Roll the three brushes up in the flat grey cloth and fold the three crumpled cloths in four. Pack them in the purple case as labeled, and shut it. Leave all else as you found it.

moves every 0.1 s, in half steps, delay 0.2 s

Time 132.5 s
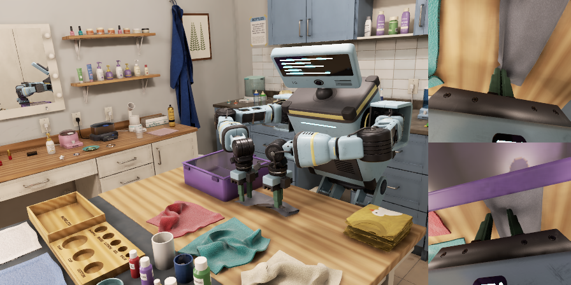C516 R526652562500600500577500564032e512585637 L553649534500600500577500564002e623584502

R499510502
R500506500
hold
R500502500
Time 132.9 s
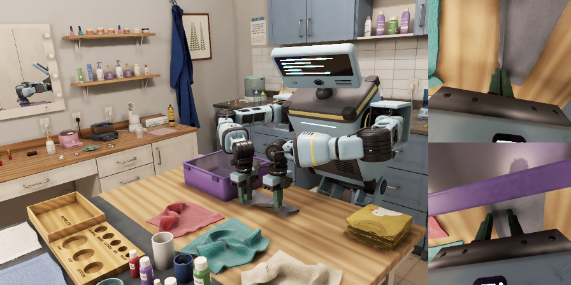C516 R526655563500600500577500564032e512586637 L553649534500600500577500564002e623584502

hold
hold
hold
hold
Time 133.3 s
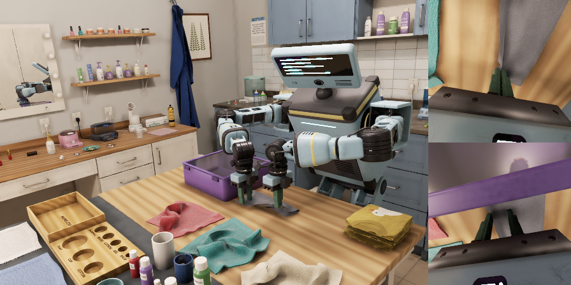C516 R526655563500600500577500564032e512586637 L553649534500600500577500564002e623584502

R500502500
R500504500
R500506500
R500508500
R500508500
R500508500
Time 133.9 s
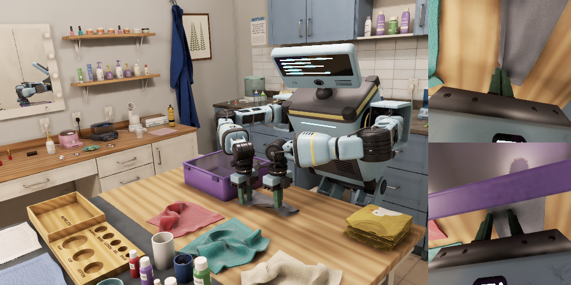C516 R526656563500600500577500564032e512587637 L553649534500600500577500564002e623584502

hold
R500506500500500500493
hold
hold
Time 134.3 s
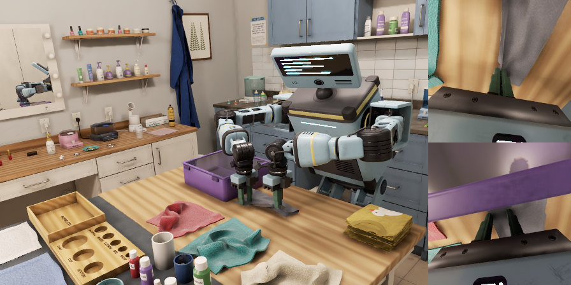C516 R526656563500600500577500564026e512587637 L553649534500600500577500564002e623584502

hold
R500506500500500500493
hold
hold
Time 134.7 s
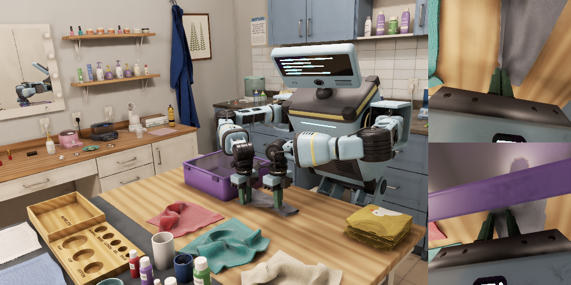C516 R526656562500600500577500564019e512587637 L553649534500600500577500564002e623584502

R502508501
R502508501500500500494
hold
R500506503501500498496
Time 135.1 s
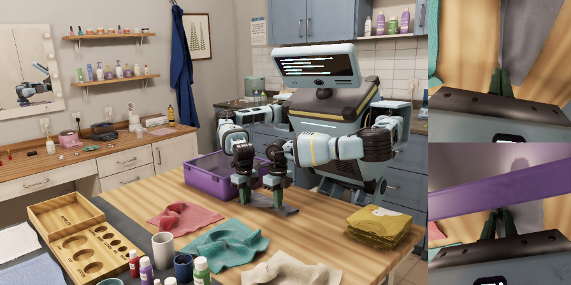C516 R526656562500600499577501564012e512587637 L553649534500600500577500564002e623584502

hold
R500506503501500498495
R500508503
hold
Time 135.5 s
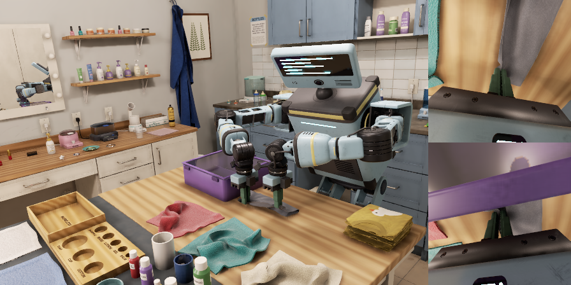C516 R526656562500600499577500564002e512587637 L553649534500600500577500564002e623584502

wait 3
R500506503
hold
hold
R500500503 L500498500
R502492501
R502482501502500501500 L500494503
R503472502 L500492503
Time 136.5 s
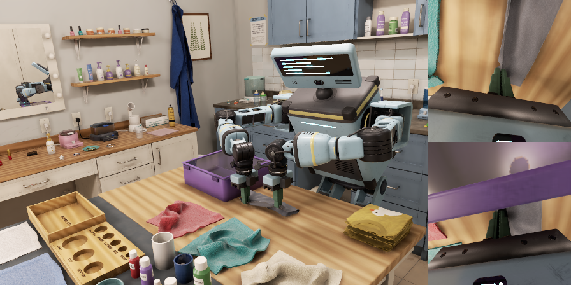C516 R526656563500600500577500564002e512587638 L553649534500600500577500564002e623584502

R503468502 L502490504
R503470502 L503488502
R505470504 L503484502
R506470505 L505484504
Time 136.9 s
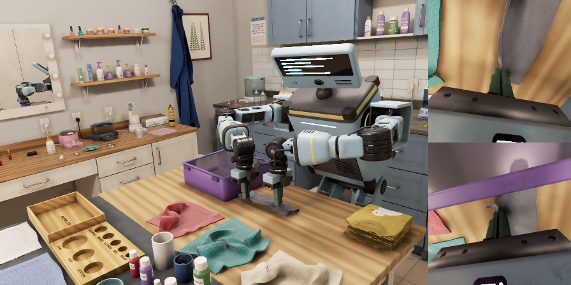C516 R526650563500600500577500564002e512584638 L554647534500600500577500564002e623583502

R508472506 L506482505
R509474507 L508482506
R511474509 L511480509
R513474510 L513480510
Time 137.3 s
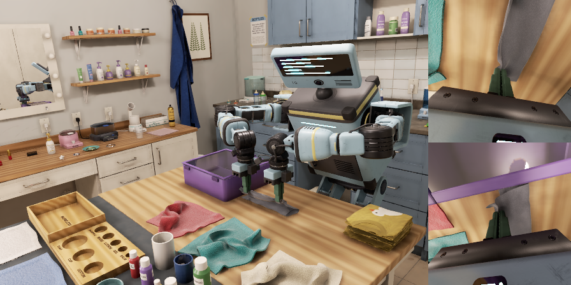C516 R528644564500600500577500564002e511581639 L555643535500600500577500564002e624582502

R515476514501498498500 L514480511
R515478514 L516482512
R517482513 L516482512
R519484515 L516484515
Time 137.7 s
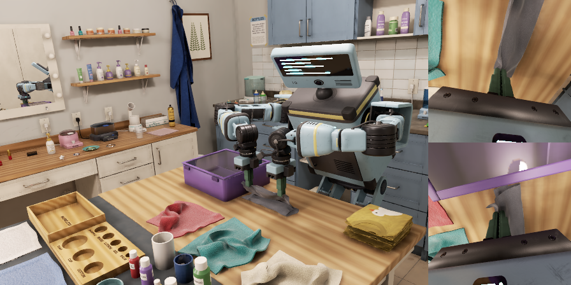C516 R531638567500600501577500564002e511578641 L558639538500600500577500564002e626579501

R519486517 L519486517
R521486519 L522488517e507488498
R521488519 L522490517e506484499
R522492517 L522492517e507490498
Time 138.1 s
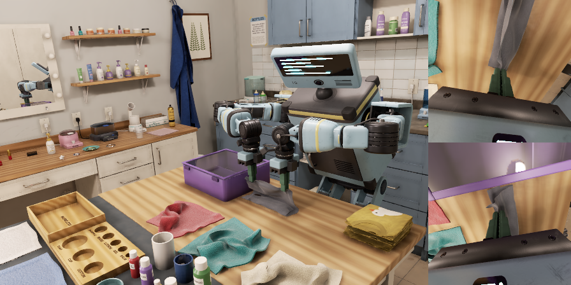C516 R535635571500600501577499564002e510576644 L562635541500600500577500564002e628577500

R517494513 L516494515
R513496510 L511496511
R506498505 L506498505
L503500502
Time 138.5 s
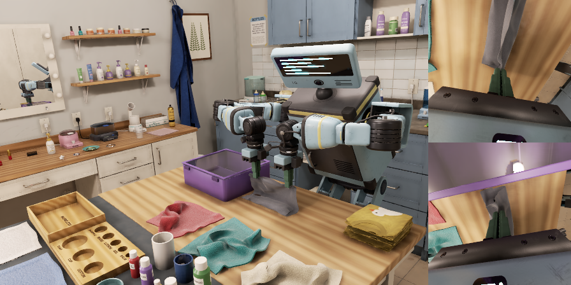C516 R539633573500600501576499564002e510575645 L565634544500600500577500564002e629575500

R500500500
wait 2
R505502506 L506502505
R513504513499500502500e501490508 L514506511
R521506519499502502500e499492507 L522508517
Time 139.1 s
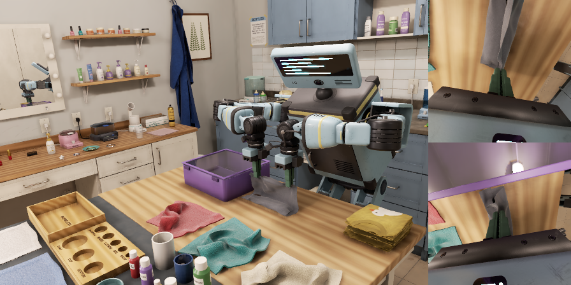C516 R540633574500600501576499564002e510575645 L566634545500600500577500564002e629575500

R527506524 L526510522498498499500
R529510525 L529514525
R528514522499500502500 L529516525499500502500
R528518522498500503500 L528520522498500503500
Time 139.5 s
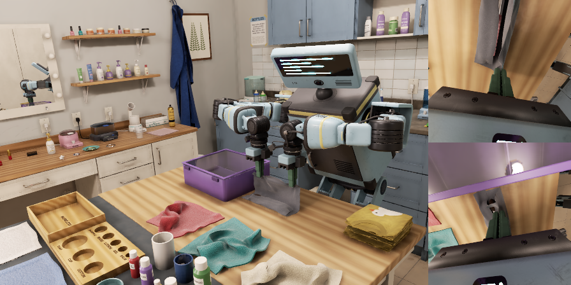C516 R544634578500600500577500564002e510574647 L570636548500600500577500564002e630576499

R526520522496500505500 L527522521498500503500
R524524521496500505500 L524524521498500503500
R524526521496500505500 L523524520496500505500e501500498
R524526518494500505500 L521526519495500506500
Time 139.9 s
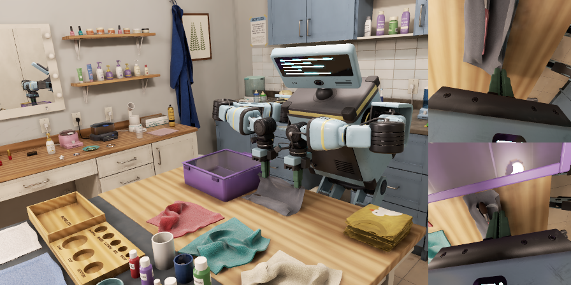C516 R550638582497600498577503564002e509575648 L576640553498600498576503564002e630577498

R521526516492500507500 L519528517494500508500
R518530516494500508500 L519530517494500508500
R519530515493500509500 L519530515493500509500
R517532513491500511500 L517530513490500513500
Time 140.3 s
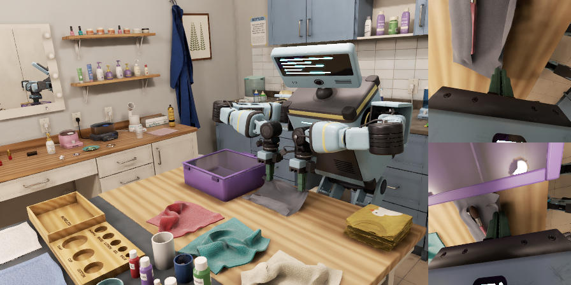C516 R555644587492599494577510563002e509578648 L581646558493600494576509564002e629579499

R515532514489500514500 L516530512487500513500
R510526510490500513500 L511526509490500510500
R508518506491500508500e505504486 L507520508494500508500
L503510502496500505500
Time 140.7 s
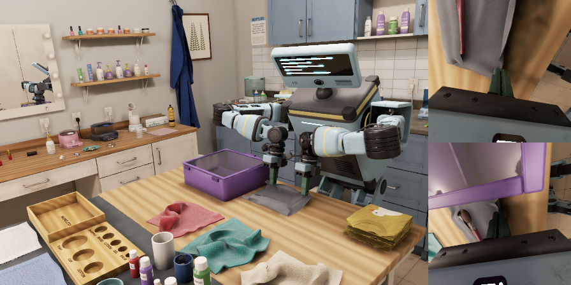C516 R558651590484598488576520562002e509580646 L585652560485598487575520563002e627582500

R502502501499500502500
R500500500
hold
hold
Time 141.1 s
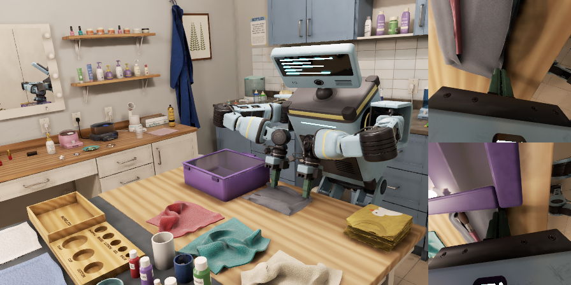C516 R559653590480597484575525562002e510581644 L586655561482597484574524562002e626583501

hold
R503498502500500500510 L502498501500500500510
R505498504500500500516 L504498505500502503516
R506498502 L504498505
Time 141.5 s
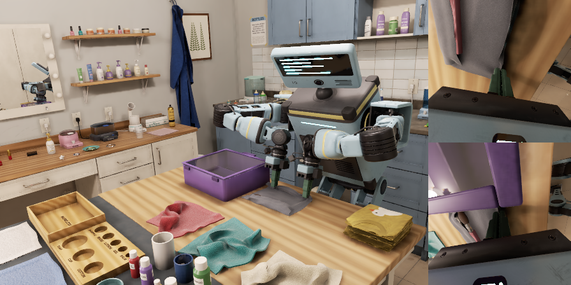C516 R559653590481597484575525562003e510581644 L586654561482597484574524562004e626583501

R506498502500498500500 L505498504
hold
hold
hold
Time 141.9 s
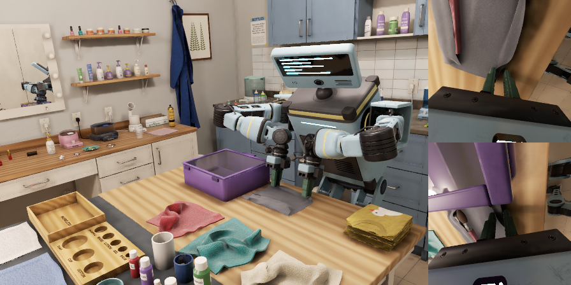C516 R560652591481597484574525562018e510581643 L587654562480597484575525562018e626583501

R500488503504500495500 L502488501504500495500
R500476503506502492500 L502476501506500492500
R497466498509502489500 L498466499509500489500
R492462494510500487497 L492462494510500487497
R479466484509500489497 L481468483509500489500
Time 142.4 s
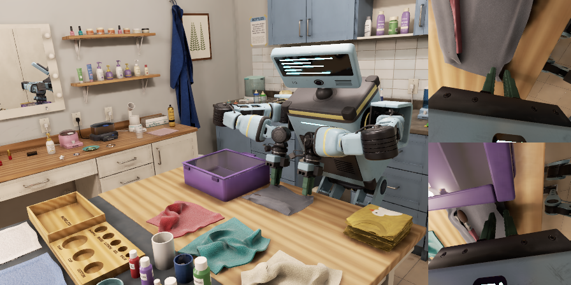C516 R560650591483598486575521562018e510579645 L587651562483598486575522562018e627582500

R468478473507500491500 L468478473507500491500e514482495
R460484467506500492500 L460484467506500492500e508488496
R459486465505500494500e499494502 L459486465505500494500
R459488468506500495500e500494497 L462486468505498494500
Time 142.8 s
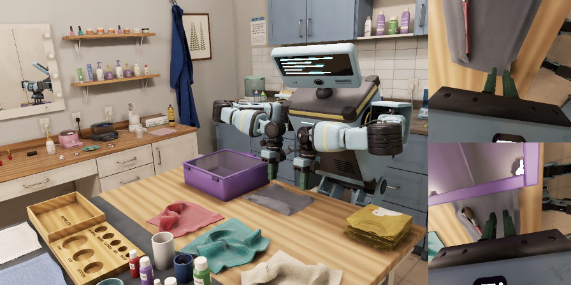C516 R556643588492599493577511563015e509576648 L583645559491599493577511563015e630578499

R460480464504500495497 L459480465504500495497
R460488467505500494500 L460488467505500494500
R460488467505500494500 L460486467505500494500
R467490474504500495500 L468488473504500495500
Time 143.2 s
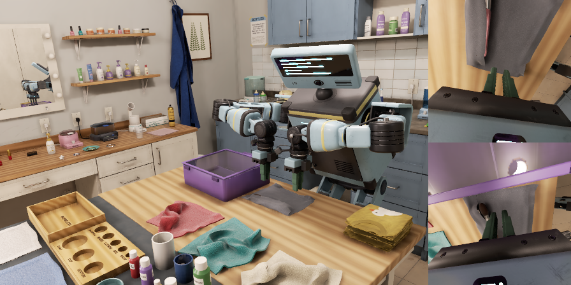C516 R548640581496600497577505564012e509575648 L574641551496600497577505564015e630577499

R477492480502500497500 L477492480502500497500
R490496490 L487496490
R497498498
L500500500500500500500
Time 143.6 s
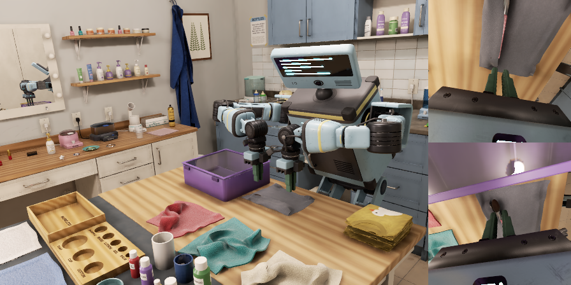C516 R540637575500600500577500564012e510576646 L567639545500600500577500564012e629577499

R500500500500500500500
R500500500 L500500500500498500500
R498492503 L499500502500492500500
R494484505500500500505 L496498502500484500505
R491474505 L494494505500476500500
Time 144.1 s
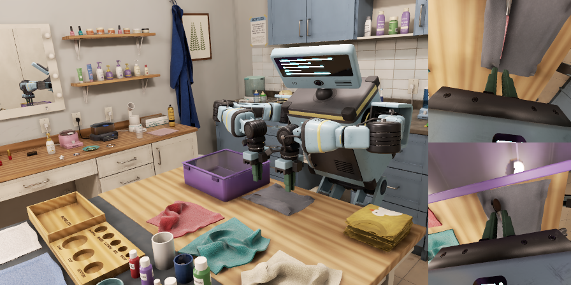C516 R540637575501600500577500564012e510576646 L566639545500600500576500565012e628577499

R487466507502500501504 L491494505500468500505
R487460510 L492494504500464500500
R487460510500500500504 L492494504500464500504e492486507
R487462510 L492492504500464500500e492486507
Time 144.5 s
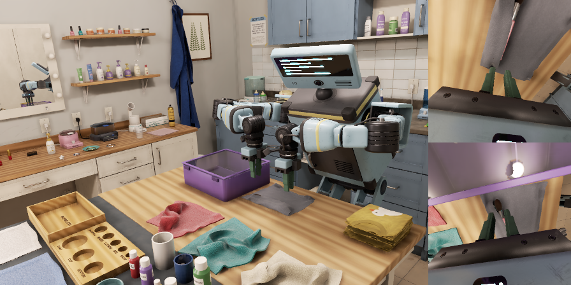C516 R538632576500600500577500564021e510574648 L565638546500600500565500576020e627577500

R485464509500500500503 L491492505500464500504
R485468509 L491496505500464500500
R481470511 L491498505499466502500
R479480514 L491502505502466501500
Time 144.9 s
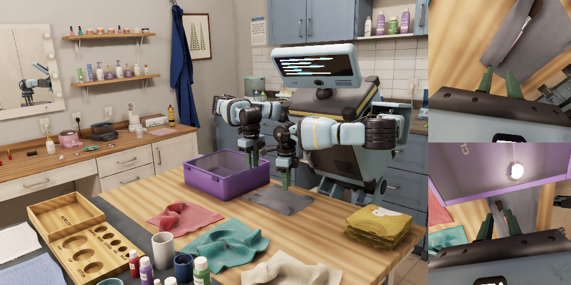C516 R535623578500600500577500564028e510569652 L563636547501600500538500592028e625575502

R478488516 L489504507502464501500
R475492516 L489506507500464500500
R474492518500498500503e497496523 L491506508500464500503
R474494518e498494522 L492506507500466500500
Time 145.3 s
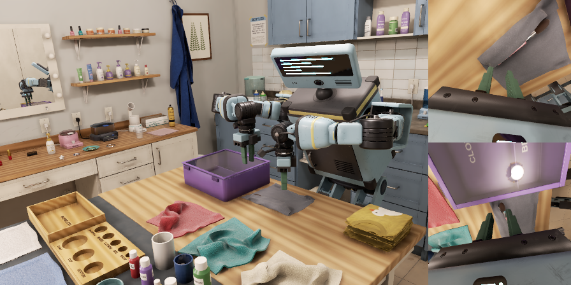C516 R531619581500600500577500564028e509569655 L561637548500600500516500599028e624575503

R474494518 L492506507500466500500
R474494518 L489506507500464500500e489492507
R474494518500500500503 L489506507500464500500
R474494518 L489506507500466500500
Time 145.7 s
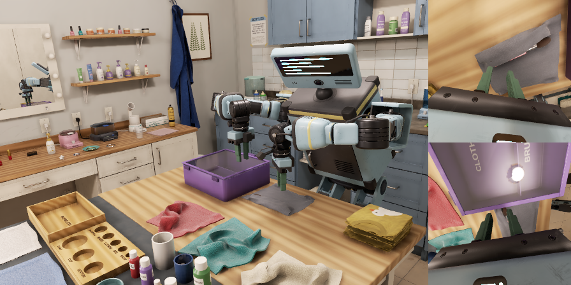C516 R525617585500600500576500564031e508568660 L559638550500600500489500599031e622575504

R474494518 L491506508500466500504
R475494516 L491506508500464500500
R475494516 L492506507500464500500
R475494516 L491510505500464500500
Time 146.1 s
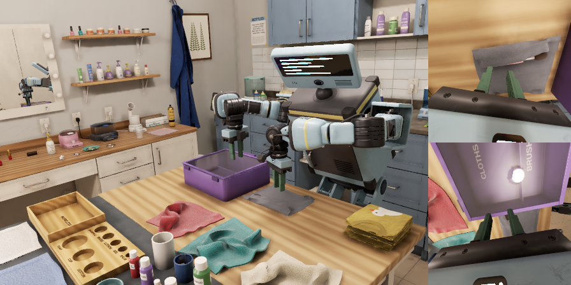C516 R520616589500600500576500564034e508569665 L557639551500600500464500593035e619575506

R477494517502502501503 L491514505500466500500
R483496512 L492528507500478500500
R489498507500500500500 L496542505502488501500e492516504
L498544503
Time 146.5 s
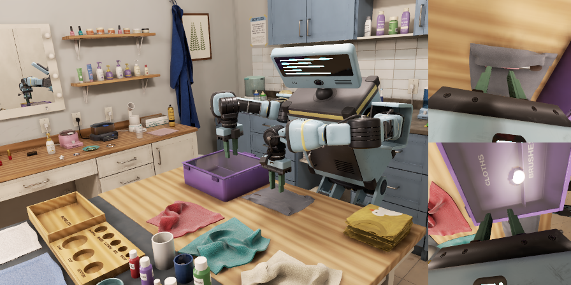C516 R514615592500600500577500564037e508569669 L555641553501600500440500580035e617576508

L497534500
L499520502
hold
hold
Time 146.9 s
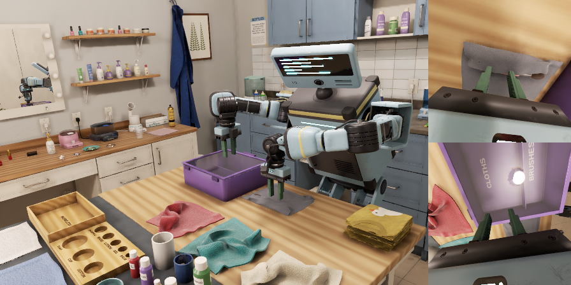C516 R513614593500600500577500564037e508569670 L554650553500600501436500577035e616579508

hold
hold
L498502499
L498504499
L500506500
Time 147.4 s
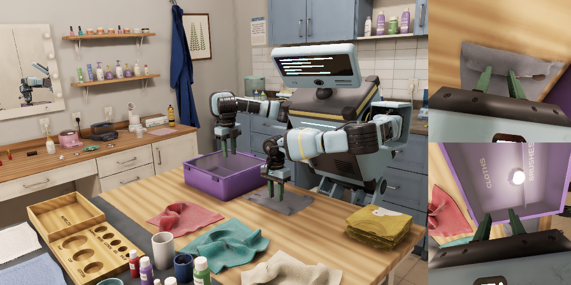C516 R513614593500600500577500564037e508569670 L555651554500600501436500577035e616580508

L502506501
hold
L500504500
L500504500
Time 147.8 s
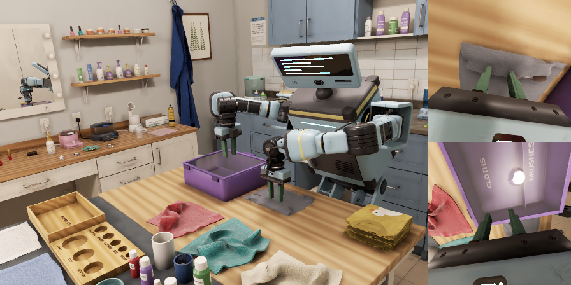C516 R513614593500600500577500564037e508569670 L555652554500600501436500577035e615581508

L500506500
L500504500
L500504500500500500494
hold
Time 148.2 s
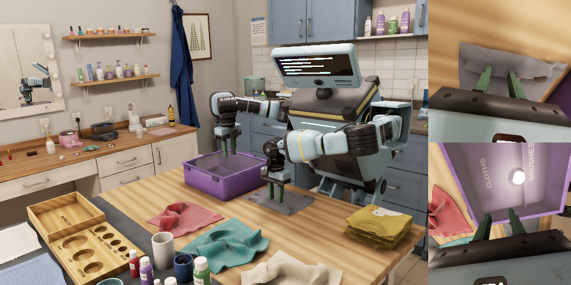C516 R513614593500600500577500564037e508569670 L555653554500600501436500577035e615581508

hold
hold
L500502500500500500490
L500504500500500500490
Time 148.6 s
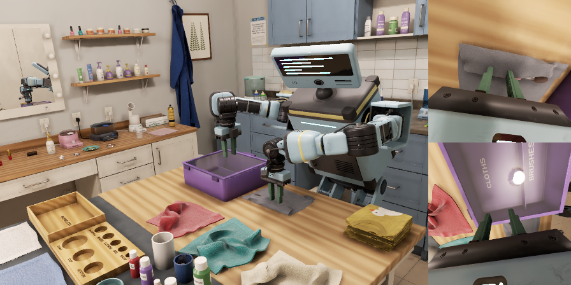C516 R513614593500600500577500564037e508569670 L555653554500600501436500577029e615582508

L500506500500500500503
hold
L500506500500500500490
L500506500500500500490
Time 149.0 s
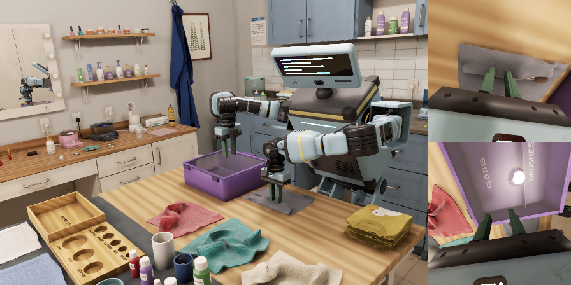C516 R513614593500600500577500564037e508569670 L555653554500600500436500577022e615582508

L500504500
hold
L500504500500500500496
hold
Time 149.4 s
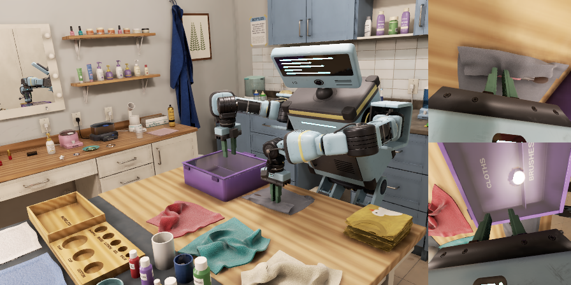C516 R513614593500600500577500564037e508569670 L554653554500600500436500577012e615582508

hold
hold
L501504498500500500495
hold
hold
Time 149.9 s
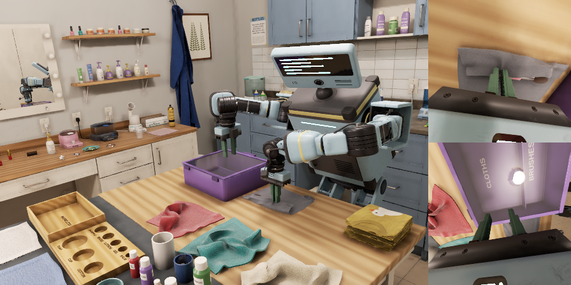C516 R513614593500600500577500564037e508569670 L554653554500600500436500577007e615582508

L500506500
hold
L500504500
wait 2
L498494499
L498488499
L495478496
